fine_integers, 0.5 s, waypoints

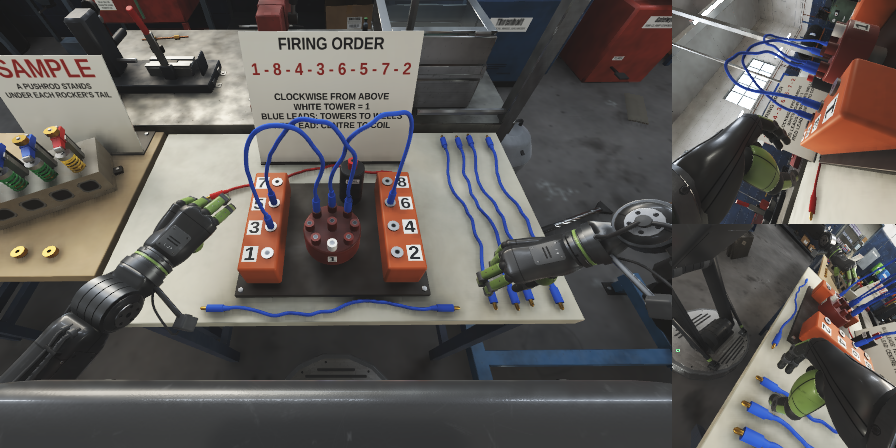R 278 -320 911, 1 -1 -100, 0 100 -1, 40, tips 15 19 124, 24 74 125, 6 74 125, -10 40 66, -21 39 59. L 405 234 969, 80 -4 -59, -41 68 -61, 40, tips 15 -19 125, 24 -74 126, 6 -75 125, -10 -40 66, -22 -39 60. Base. Head 0 57. Camera 90 -1 1428, 54 0 -84, 0 -100 0
27817,-32047,91130,40,31346,-109,4036,1502,1899,12416,2378,7423,12548,616,7448,12525,-982,3999,6593,-2092,3919,5942,40454,23352,96924,-8745,20738,-4993,4011,1463,-1943,12468,2394,-7441,12550,620,-7469,12494,-985,-4022,6609,-2150,-3924,5965,0,0,0,3,9991

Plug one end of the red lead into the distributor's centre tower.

27849,-32105,91095,40,31362,-108,4038,1504,1929,12401,2393,7485,12512,619,7440,12522,-989,3990,6589,-2060,3917,5940,46981,26736,95145,-15854,20395,-3987,4001,1457,-1949,12471,2401,-7455,12519,616,-7463,12490,-988,-4013,6605,-2129,-3927,5975,20,4,2,-1,9990
